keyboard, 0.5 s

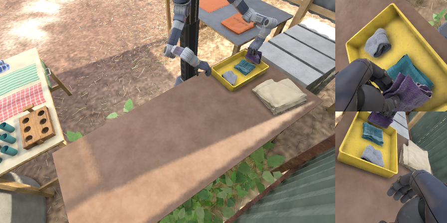R 162 926 899, 0 100 0, 98 0 21, 47, tips 15 16 124, 21 78 126, 3 78 126, -13 79 122, -28 80 110. L 612 1008 1187, 20 97 14, 81 -24 53, 4, tips 16 -40 123, 21 -59 125, 4 -59 125, -12 -54 121, -27 -55 109. Base. Camera 1959, -8 84 54, 100 9 0

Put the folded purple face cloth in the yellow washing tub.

R> x1 L> a1 f24 s2 x4
